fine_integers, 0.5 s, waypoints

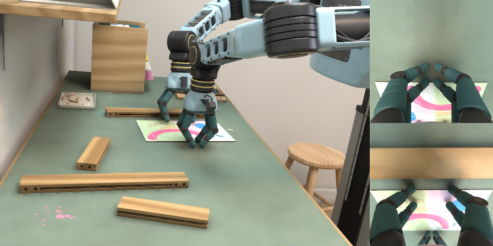R 464 -169 18, -2 17 -98, -99 -14 0, 60, tips 19 -38 131, 19 39 132, -19 38 131, -19 -38 131. L 439 11 15, 0 1 -100, 99 14 0, 8, tips 19 12 131, 19 -12 131, -19 -12 131, -19 12 131. Base. Camera 641 1026 396, -16 -94 -31, -99 13 10
46424,-16938,1840,-22780,19848,2004,6045,1882,-3757,13121,1857,3908,13166,-1857,3779,13111,-1857,-3782,13110,43903,1071,1519,-20625,-23657,-135,813,1862,1240,13094,1857,-1193,13089,-1857,-1192,13114,-1857,1250,13124,0,0,0

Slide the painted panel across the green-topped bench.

46591,-17566,2915,-22738,19817,2016,5960,1862,-3783,13135,1857,3666,13044,-1857,3815,13113,-1857,-3818,13112,43938,1315,2638,-20641,-23704,-106,819,1858,1208,13060,1857,-1170,13090,-1857,-1342,13184,-1857,1350,13155,-7,-4,0
